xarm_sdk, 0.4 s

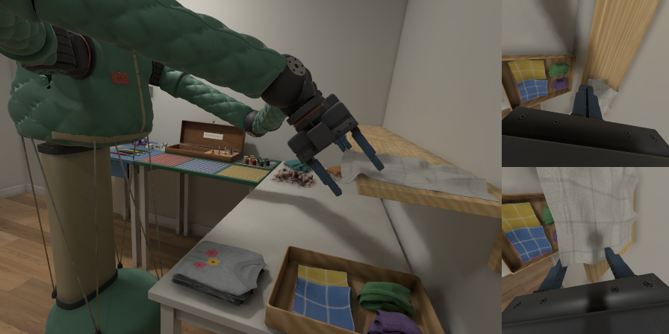R 971 -368 1095, 70 4 -71, 71 0 70, 70. L 952 -154 1115, 71 -11 -70, 70 -4 72, 2. Base. Camera 931 -849 1213, -29 92 -25, 94 32 8
right.set_servo_cartesian([971.0, -367.7, 1095.1, 135.6, -1.6, 91.4])
right.set_gripper_position(544)
left.set_servo_cartesian([952.4, -154.0, 1115.0, 134.2, 2.8, 84.1])
left.set_gripper_position(13)
base.move(0.0, 0.0, 0.0)

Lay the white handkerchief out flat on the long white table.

right.set_servo_cartesian([959.6, -363.3, 1099.0, 135.6, -1.6, 91.5])
left.set_servo_cartesian([952.3, -154.1, 1115.0, 134.2, 2.8, 84.1])
left.set_gripper_position(0)
